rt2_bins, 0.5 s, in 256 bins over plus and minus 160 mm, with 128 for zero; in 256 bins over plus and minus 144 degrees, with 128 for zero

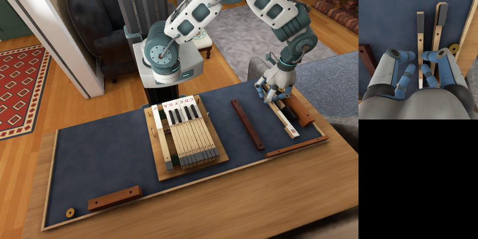R 379 405 42, 0 0 -100, 73 68 0, 29, tips 0 -24 158, 24 0 158, 0 24 157, -24 0 157. Base. Camera 751 -75 621, -55 11 -83, 29 96 -6

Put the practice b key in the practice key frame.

0 128 132 125 128 128 128 209 128 128 128 128 128 128 128 128 128 128 128 128 128 128 128
